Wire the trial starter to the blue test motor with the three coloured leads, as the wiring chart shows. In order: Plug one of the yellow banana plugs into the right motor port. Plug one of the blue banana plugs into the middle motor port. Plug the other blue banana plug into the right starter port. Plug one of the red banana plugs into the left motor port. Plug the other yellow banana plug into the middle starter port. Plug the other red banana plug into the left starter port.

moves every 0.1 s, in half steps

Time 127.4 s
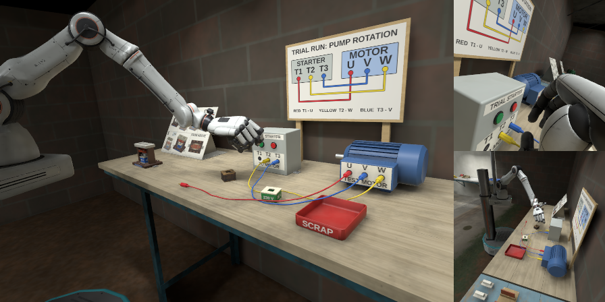C513 R523555488555583512575457449009t524545654i525588657m509561605r486557594l470556584e394443465

R462484480512470492500
R465488480515472491500
R466490478516470492500
R463490479518468494500
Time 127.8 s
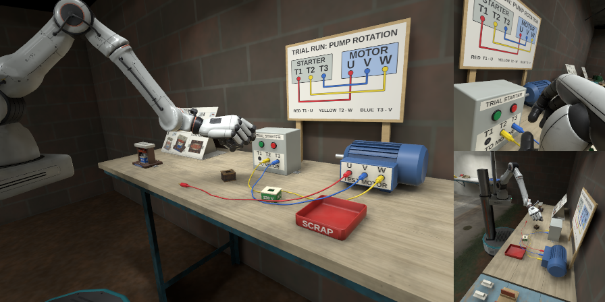C513 R515551485556576533582455464009t524545654i525588657m509561605r486557594l470555584e392437455

R462492477519466495500
R460496476521464499500
R460498476520464503500
R460498476518464507500
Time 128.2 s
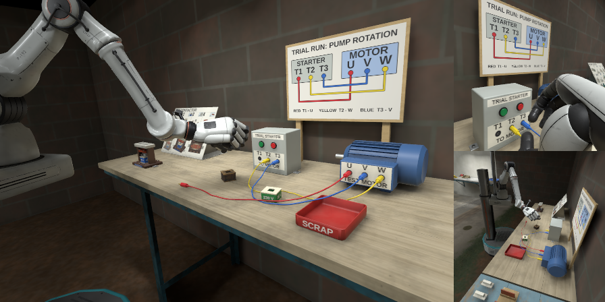C513 R507550482546569555588457480009t524545654i525588657m509561605r486557594l470555584e393436444

R459500478514464511500
R462502477512464514500
R462504477506464518500
R462506477501464518500
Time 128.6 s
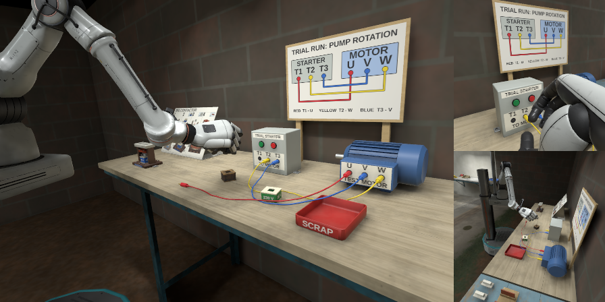C513 R497551478523568570594467501009t524545654i525588657m509561605r486557594l470555584e393436434

R461506479493464518500
R462508477489466517500
R463510479486468514500
R462514480482466513500
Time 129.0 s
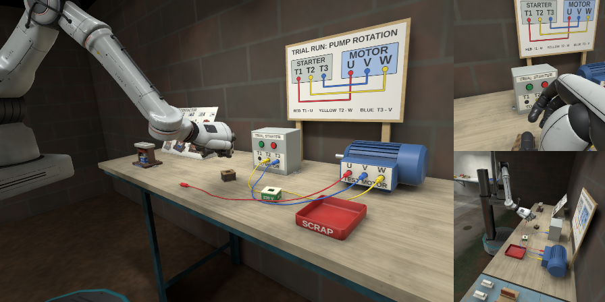C513 R489552475500572569595478523009t524545654i525588657m509561605r486557594l470555584e393437428

R461514482480466512500
R458516482478468508500
R457520484479468504500
R456522485479466501500
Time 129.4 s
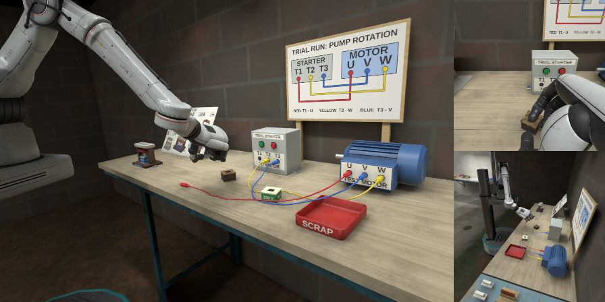C513 R477557470478582553586491550009t524545654i525588657m509561605r486557594l470555584e394438427

R454528487482466501500
R452536490484466500500
R454542494489466501500
R460544499493470502500
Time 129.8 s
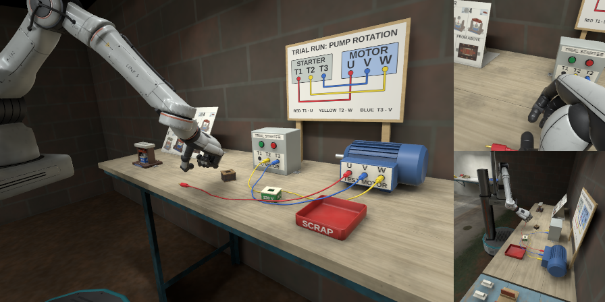C513 R467565467466587536571498571009t524545654i525588657m509561605r486557594l470555584e396440428

R466542504496476502500
R477534507499482502500
R488518506
R496506502
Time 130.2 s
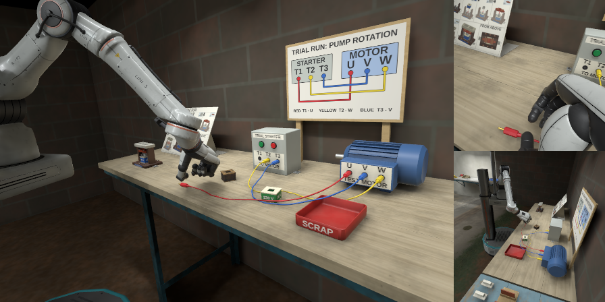C513 R461573468460587530560500580009t524545654i525588657m509561605r486557594l470555584e400445429

R498498499500500500500
hold
R499498502
R491504508
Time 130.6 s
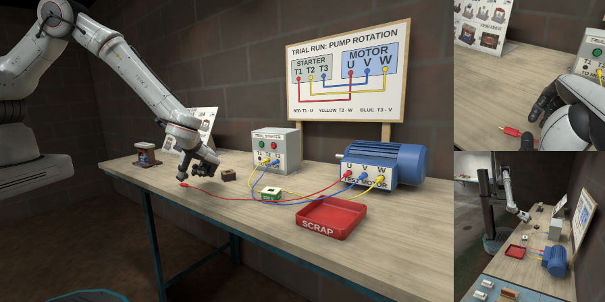C513 R461573468460587530560500580009t524545654i525588657m509561605r486557594l470555584e400445429

R483514515
R477528520
R473540524
R477542520
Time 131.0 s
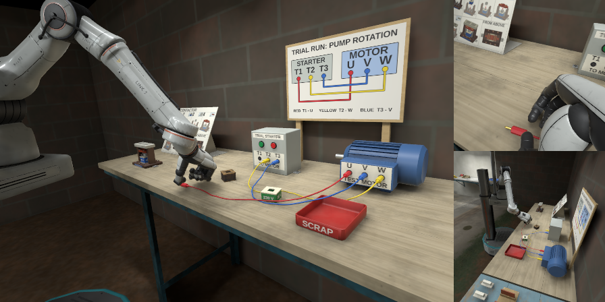C513 R457579472460587530560500580009t524545654i525588657m509561605r486557594l470555584e401446430

R487534510
R495522503
R496514502
R497506500
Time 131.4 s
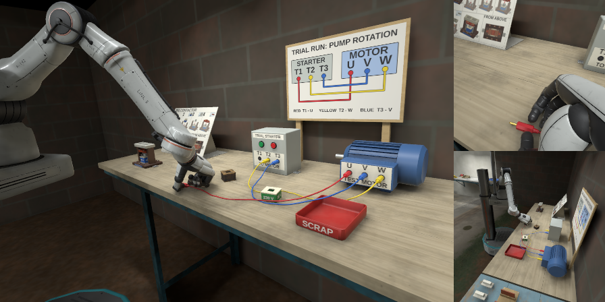C513 R456584473460587530560500580008t525545654i525588656m509561605r486557594l470555584e403449431

R497506500500500500500
Rt499500501
Ri499501501
Rt499501501i500499501
Rt499504501i500496501
hold
Rt499504500i500496500
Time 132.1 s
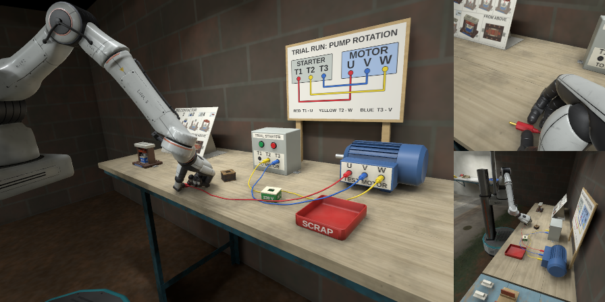C513 R456584473460587530560500580004t526548655i526584656m509561605r486557594l470555584e403449431

Ri500496500
Rt498503500i500496500
Ri500496501
Rt499500500i500499500
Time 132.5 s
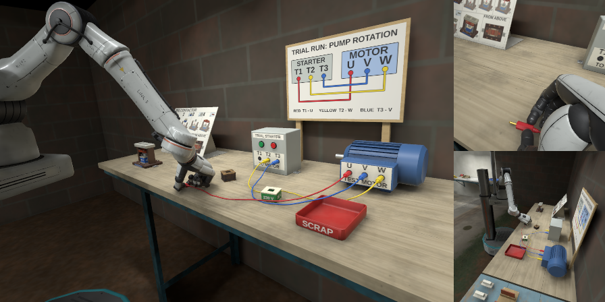C513 R456584473460587530560500580001t526549654i526581656m509561605r486557594l470555584e403449431

Rt499502499i500498499m499501498r500500498l501500498
Rt499504498i501497498m500499495r500500496l501501496
Ri501496498m500500495r500500496
Rt499505498i501495498m500500495r500500496l501501496
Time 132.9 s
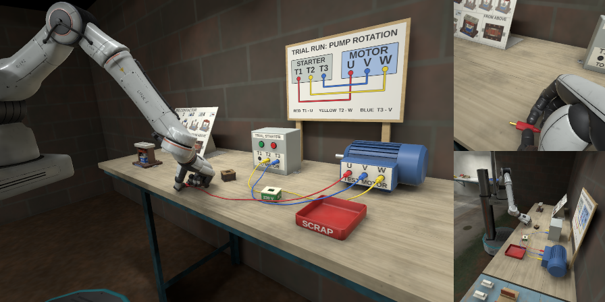C513 R456585473460587530560500580000t526550653i526581655m509561600r486557590l470556580e403449431

Rt499505499m500500495r500500496l501501497
Rm500500496r500501496l500501497
Rm500500496r500501496l500501497
Rm500500496r500501496l500501497
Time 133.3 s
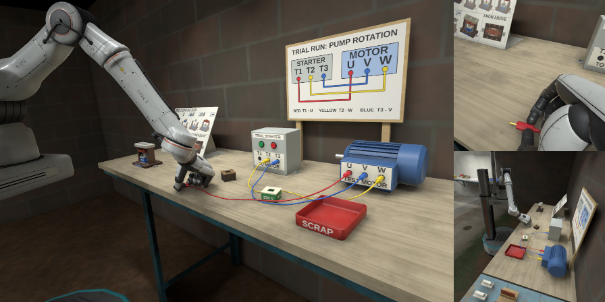C513 R456585473460587530560500580000t526550654i526580655m509562595r486558585l470558576e403449431

Rm500500496r500501496l500501497
Rm500501496r499501496l500501497
hold
Rt500506498m500502498r499502498
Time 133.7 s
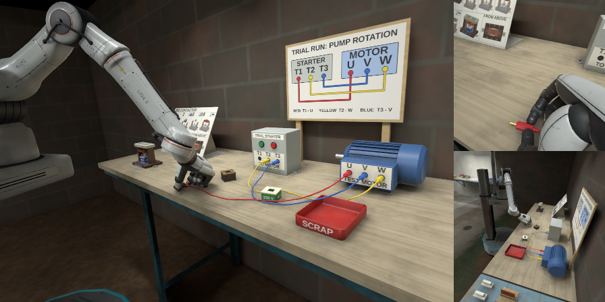C513 R456585473460587530560500580000t526550654i526580655m509563590r486559580l469559573e403449431

R497496500t500510496i501491496m500501500r500502500
R499486502t501513495i502489495m500501500r500502500
R502468501501504498500t501511495i502490495r500501499
R506452502502512497500t500507497i501493497m500501499l500500499
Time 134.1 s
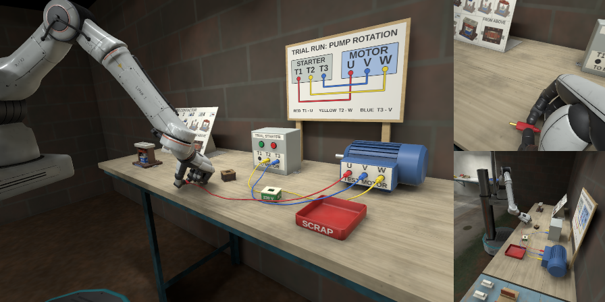C513 R456580474461587531562499578000t525551654i526580656m509564590r486561580l469559573e401447431

R512446502504522495500t500505499i500495499
R519446502507530495500t501506498i501494498m500500499
R522454502511532496500t501508497i501492496
R523462503515534497500t502509496i502491495
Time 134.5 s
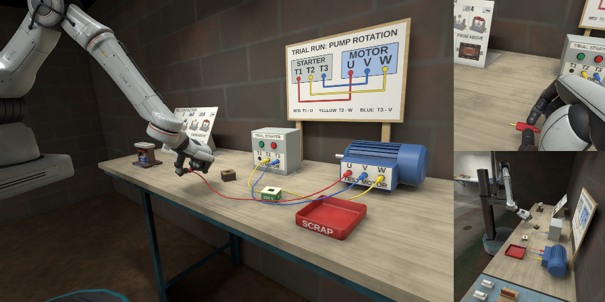C513 R461570474471586542576494565000t525551654i526580656m509564589r486561579l468559572e394438430

R523470503519532495500t501511495i502490494
R523476503521530493500t501512495i502489494
R519480505521530493500
R521482506520530491500t502512494
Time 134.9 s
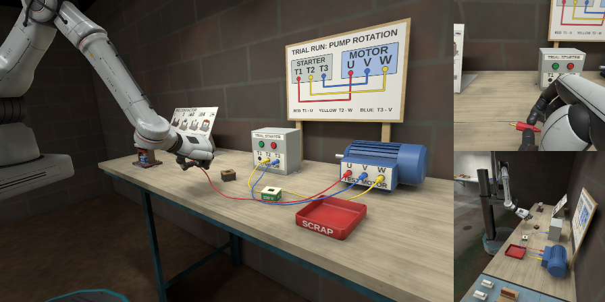C513 R467564476489579561589481541000t525551654i526580656m509564589r486561579l468559572e392436429

R522486505520530488500
R522488505518530487500
R522490505515532484500
R522490507512532482500
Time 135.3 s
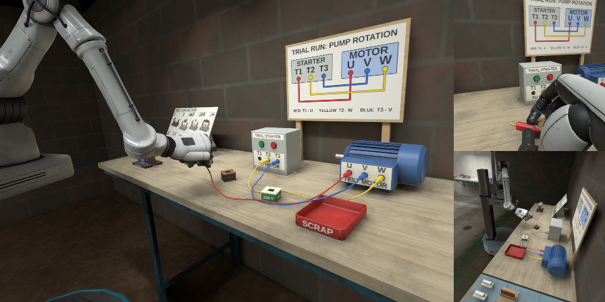C513 R474561477513571569593467516000t525551654i526580656m509564589r486561579l468559572e392436429

R524492509509532482500
R527494508505532484500
R528496510500534484500
R530498511497536485500
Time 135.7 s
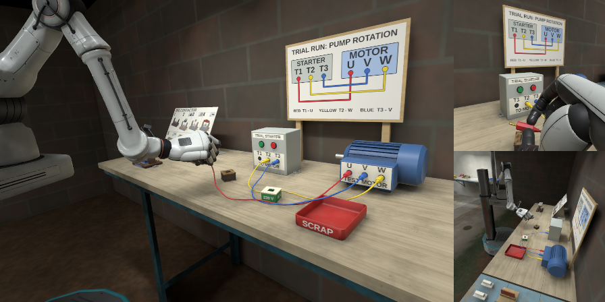C513 R482559478538567564590456493000t525551654i526580656m509564589r486561579l468559572e394437435

R532500515492536488500
R534500515489536491500
R536502516485534496500
R539504516484534500500
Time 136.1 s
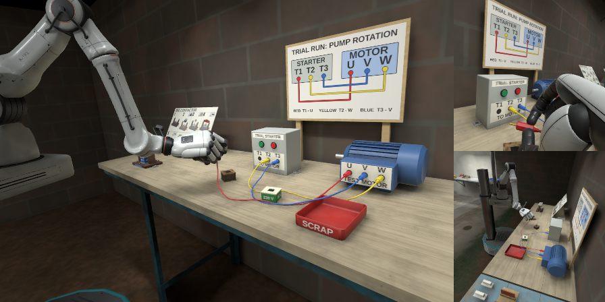C513 R491560479555570546583451474000t525551654i526580656m509564589r486561579l468559572e394437447

R542504518486536502500
R544508522486536504500
R548512526488536506500
R553514530491536505500
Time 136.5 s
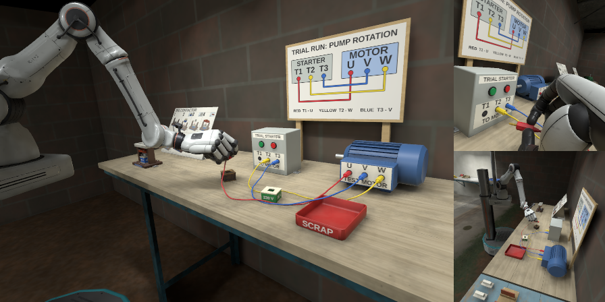C513 R502563482561575525576452457000t525551654i526580656m509564589r486561579l468559572e393439459

R560522537492538504500
R565526544494538501500
R561530549497532498500
R551528546498522496500
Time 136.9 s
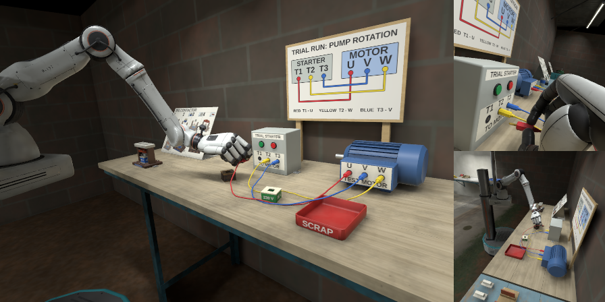C513 R516570490564576507564452440000t525551654i526580656m509564589r486561579l468559572e397452472

R537522537498512496500
R526514528
R513504516t503512494
hold
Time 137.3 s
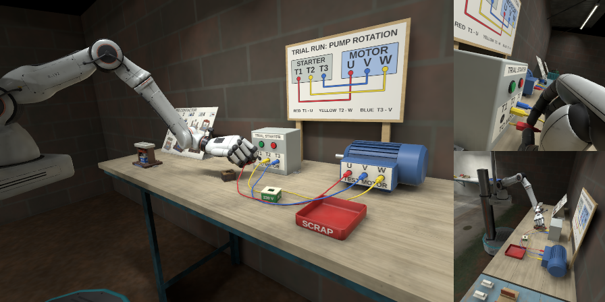C513 R521573494565576504562451439000t525551654i526580656m509564589r486561579l468559572e400461477

R499496502t503511495i502490495
Rt502507497i501493497r500501499
Rt502505498i501496498
hold
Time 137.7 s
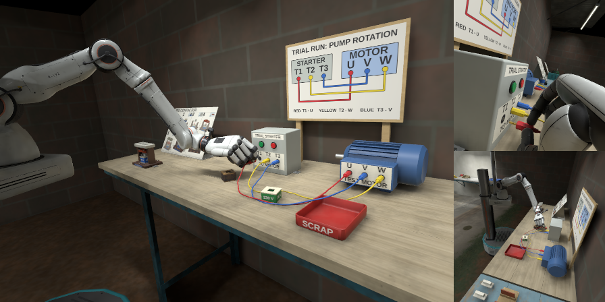C513 R521573494565575505562450439000t526551654i526580656m509564589r486561579l468559572e400461477

Rt501505498r499500500
R502496501501502498500
R508496506501504498500
R510496510
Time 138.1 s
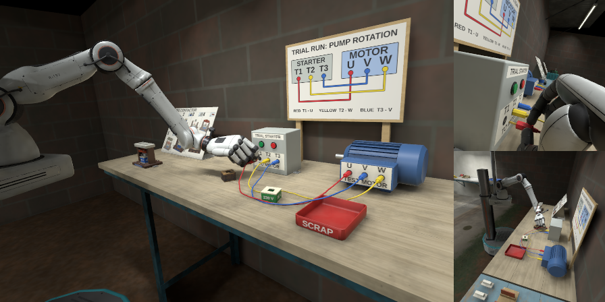C513 R522572495566575504560450437000t526551654i526580656m509564589r485561579l468559572e400462478

R508496509
R506498505501500498500
R505496504
R502496504
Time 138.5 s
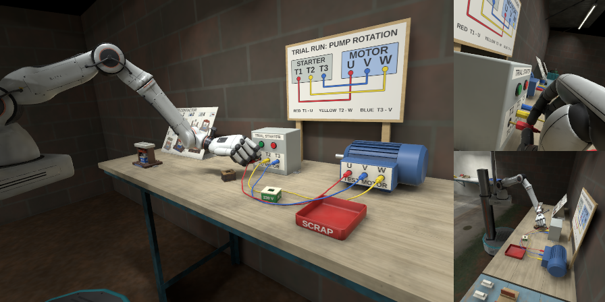C513 R524572497566575504560450437000t526551654i526580656m509564589r485561579l468559572e401464478

hold
hold
hold
R500498500t501506497i501494497l501500501
R502498501t501508496i501493496
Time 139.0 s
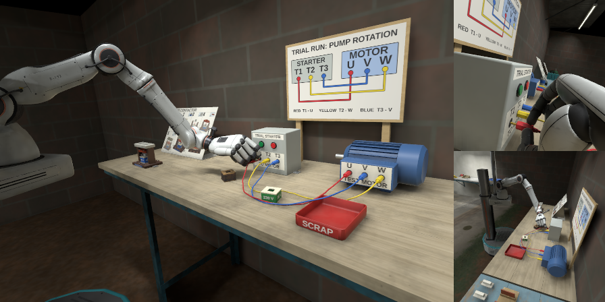C513 R524572497566575504560450437000t526551654i526580656m509564589r485561579l468559572e401465479

R502496504i501492496
R502496504t502510496i502491496
Rt502512495i502489495
R502498504t503513494i502487494
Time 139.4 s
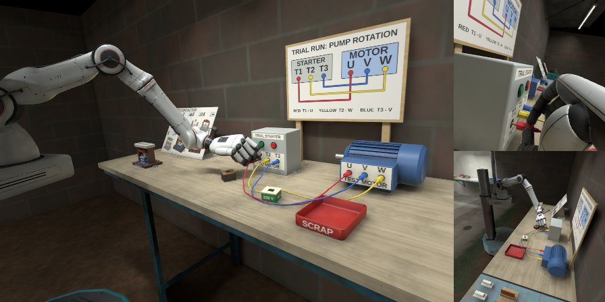C513 R525572498566575504560450437000t526551654i526580656m509564589r485561579l469559572e401465479

R504496508t503515493i502486493
R505496509t503517492i503484492
R507496511t504519491i504483491
R508496512t504519491
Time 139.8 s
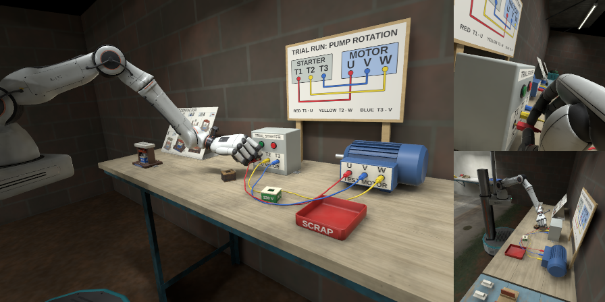C513 R526572498566575504560450437000t525552654i529580656m509564589r485561579l469559572e401466479

R510496516i501481489
R511498519i493481487
Rt504519491i495483490
R503502502t503520489i503482489
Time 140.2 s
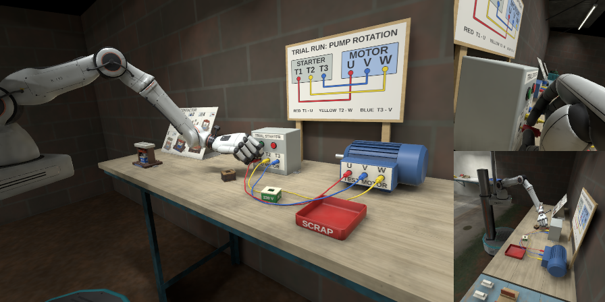C513 R527572501567574504559450437000t524550655i526579656m509564589r485561579l469559572e401467480

hold
R502502504i497484490
Rt502515493i497486492
R500502500t502505498i500495498
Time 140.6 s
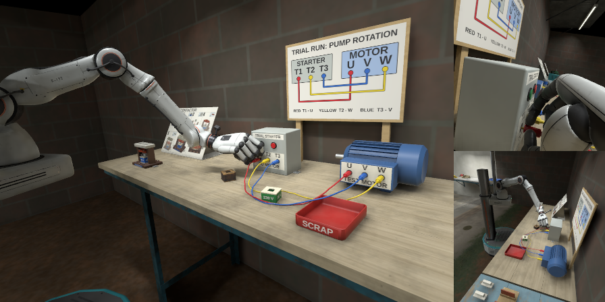C513 R528571501567574504560450437000t520551655i527579656m509564589r485561579l469559572e401467480

R495504496t503500500i505499500l500500501
Rt502499500i504501500l500500501
R497502498t501497500i502502499l501500500
R495502493t500497500i501503499l501500500
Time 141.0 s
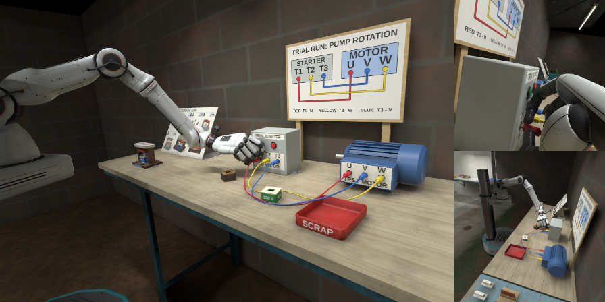C513 R528572501567575504560450437001t523550655i533580656m509564589r485561579l468559573e401467480

R493504489t500495500i498506500m500499505r500498503l501498503
R491502485t500498500i495506501m500498510r500499505l500499505
R491502485497498500500t501499500i494504501m500497511r501496506l501499504
Rm500500509r501498508l502497505
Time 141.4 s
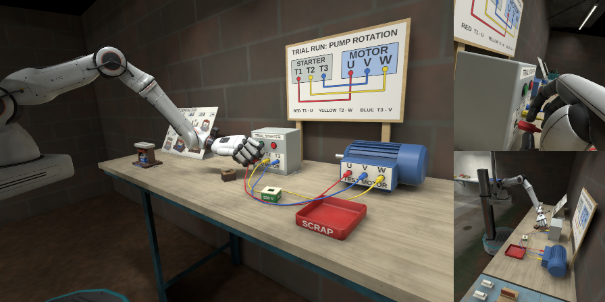C513 R526573498566575504560450438007t524546655i528587657m509562598r486559584l468558577e401467479

R497498498500500500500i498500500m500500506r500500506l502497505
Ri498500500m500501504r500501505l501498504
Rr500500503l500500503
Rt500503500i499497500m500500502r500499503l500501503
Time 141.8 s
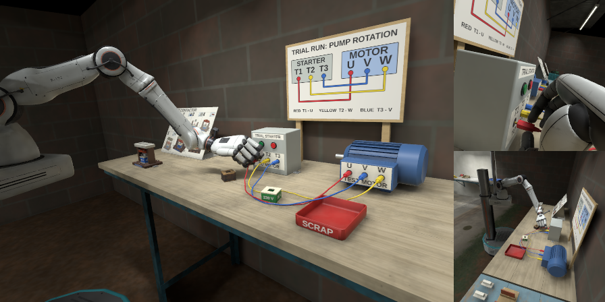C513 R526573498566575504560450438007t524546655i525587657m509562604r486558592l470555582e401466479

Rt500505500i500495500
Rt500505500i501495500
Rt500499500i501495500
Rt501502498i501497498m499500499
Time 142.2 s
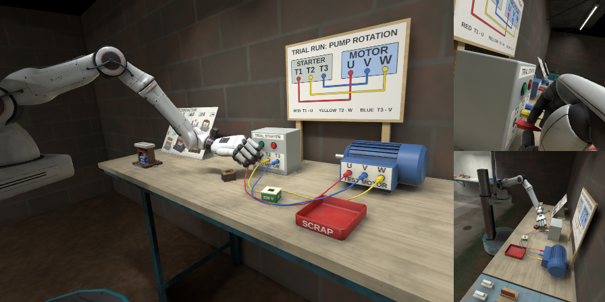C513 R526573498566575504560450438002t524549655i526583657m509562606r486557593l469556584e401466479

Rt502510495i502490494m500500496r500500497l501500497
Rt502518492i503485491m500499495r500500496
Rt502519491i503483490m500500495r500500496l501501496
Ri503482490m500500495r500500496l501501496
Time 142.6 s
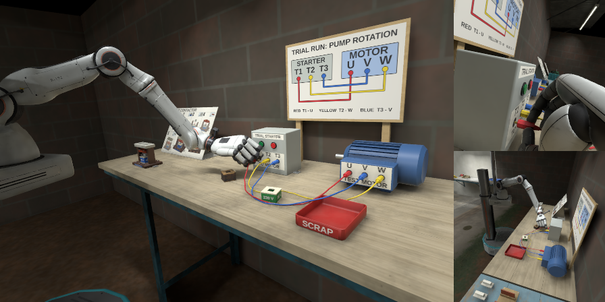C513 R526573498566575504560450438000t525552653i527581656m509561601r486557590l470556582e401467479

Rm500500495r500500496
Rm500500496r500501496l501501497
Rm500500496r500501496l500501497
Rm500500496r500501496l500501497
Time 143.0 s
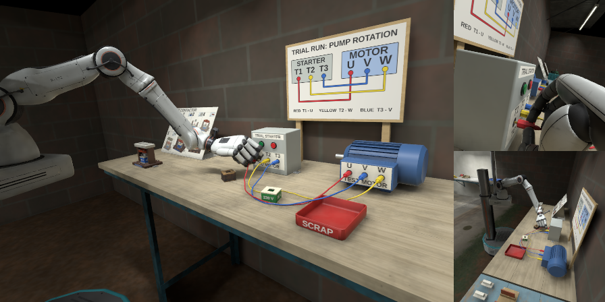C513 R526573498566575504560450438000t525552653i527581656m509562595r486558585l470558577e401467479

R499496502m500500496r499501496l500501497
R502496504
R505496507t502516493m500502498r499502498l500501498
R508496512
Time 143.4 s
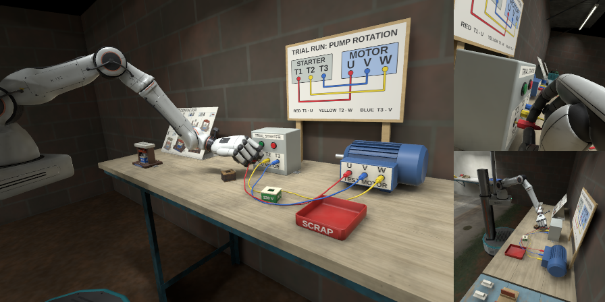C513 R526574498566575504560450438000t525553653i527581656m509562591r486559581l469559574e401467479

R512494514
R513494518t503517493m500501499r500502498l500500499
hold
hold
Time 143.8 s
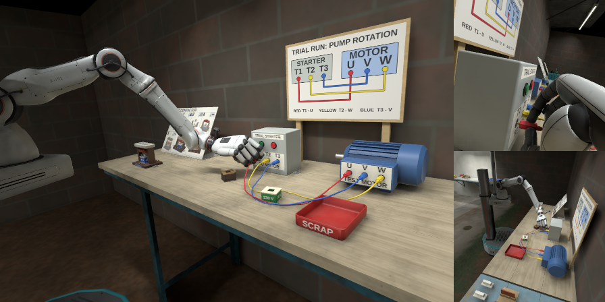C513 R527573499566575504560450437000t521553652i527581656m509564589r486561579l469559572e401468479

hold
R505496507t503508497i501490496
R499496502t501500500i500499500
R499496502t500499500i500501500
R500496500t500499499i500501499
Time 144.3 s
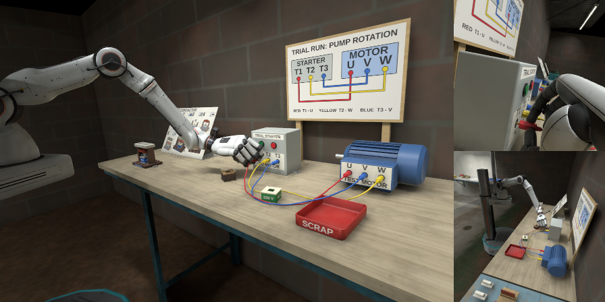C513 R527573499567574505560450438000t522551653i527582657m509564589r486561579l469559572e401467479

R495498496t500499499i500501499
R492498491i500501500
Rt500499500i500501500
hold
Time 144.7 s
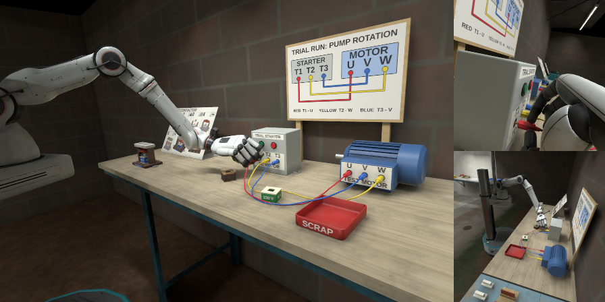C513 R526573498566575504560450438003t521550652i527584656m509564589r486561579l469559572e401466479

hold
hold
Rt503499502i499498500m500498516r500496515l501496513
Ri499496501
Rl501498510
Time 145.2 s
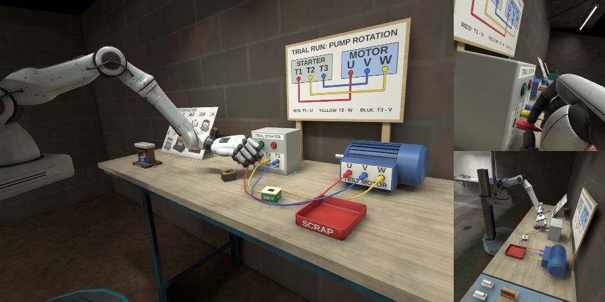C513 R526573498566575504560450438003t524548654i526582656m509562602r486557591l469555582e401466479

Ri500495500
Rt501504499i501497498l501500500
Rt502512495i502491494m500500497r500500496l501501497
Rt502519492i503485491m500500495l501501496
